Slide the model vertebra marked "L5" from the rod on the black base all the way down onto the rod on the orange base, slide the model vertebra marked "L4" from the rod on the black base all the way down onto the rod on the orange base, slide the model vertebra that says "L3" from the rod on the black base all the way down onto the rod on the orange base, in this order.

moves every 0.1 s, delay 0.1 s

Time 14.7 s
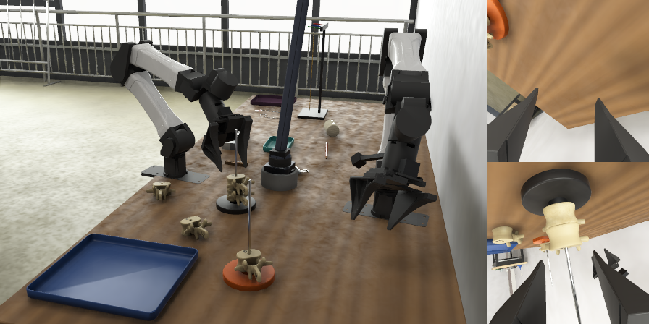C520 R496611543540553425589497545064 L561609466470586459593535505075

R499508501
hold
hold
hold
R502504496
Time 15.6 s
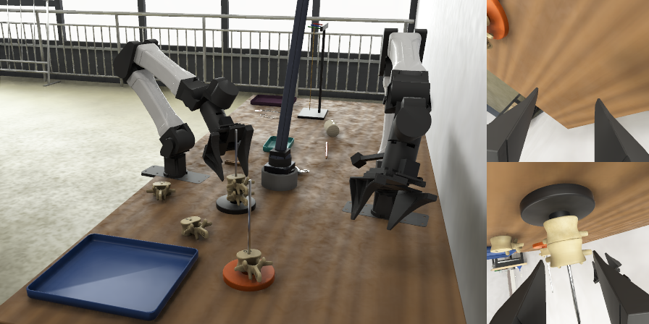C520 R497616541540553425589497545064 L561609466470586459593535505075

R504505493
R502503496
hold
hold
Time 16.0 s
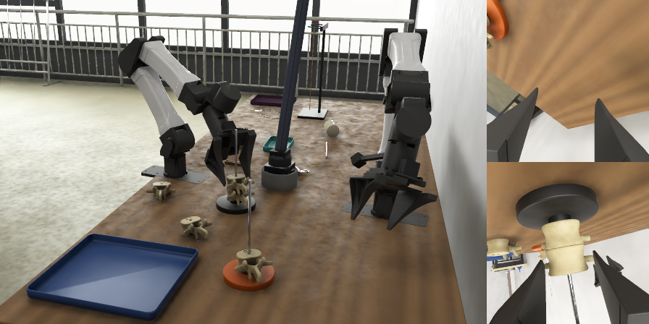C520 R498617539540553425589497545064 L561609466470586459593535505075

R500500499500500500479
hold
hold
R501499500
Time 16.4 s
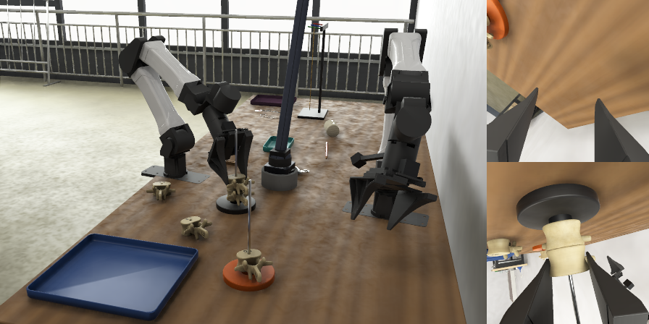C520 R498618538539554425589497545047 L561609466470586459593535505075

hold
R500499499500500499494
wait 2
R501493500
R500485500
